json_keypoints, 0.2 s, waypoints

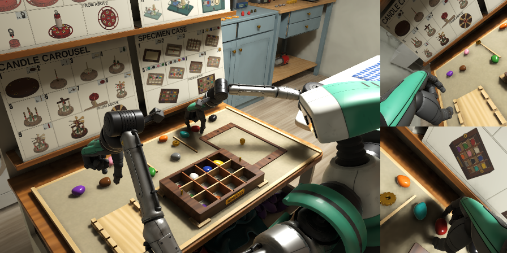R 748 -96 24, 1 -1 -100, 100 6 1, 34, tips 15 13 124, 15 81 126, 7 44 74, -10 40 66, -22 39 59. L 552 421 185, 1 1 -100, -100 1 -1, 22, tips 15 -21 124, 15 -73 126, 6 -43 74, -10 -40 66, -21 -39 60. Base. Camera -51 763 709, 60 -62 -50, -72 -70 1
{"right": {"points": [746.7, -95.5, 144.1, 721.3, -98.0, 23.8, 774.9, -94.5, 24.4], "thumb": [15.1, 13.4, 124.3], "index": [15.1, 80.6, 125.6], "middle": [6.5, 43.6, 74.0], "ring": [-9.9, 39.9, 66.1], "little": [-21.5, 38.7, 59.4]}, "left": {"points": [551.0, 419.5, 305.0, 530.9, 421.0, 184.8, 572.7, 420.7, 185.1], "thumb": [15.0, -21.0, 124.4], "index": [15.1, -72.5, 125.5], "middle": [6.0, -43.1, 73.8], "ring": [-9.5, -39.8, 66.3], "little": [-21.2, -39.2, 59.6]}, "base": [0.0, 0.0, 0.000]}

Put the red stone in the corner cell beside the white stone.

{"right": {"points": [746.6, -95.9, 145.0, 721.6, -98.3, 24.7, 774.5, -94.9, 25.3], "thumb": [15.1, 15.2, 124.3], "index": [15.0, 79.1, 125.6], "middle": [5.7, 43.7, 74.0], "ring": [-10.0, 39.9, 66.2], "little": [-21.2, 38.6, 59.5]}, "left": {"points": [550.9, 419.4, 305.0, 530.9, 421.0, 184.9, 572.7, 420.6, 185.2], "thumb": [15.1, -21.1, 124.4], "index": [14.9, -72.2, 125.5], "middle": [5.9, -43.2, 74.1], "ring": [-9.5, -39.8, 66.4], "little": [-21.1, -39.2, 59.7]}}
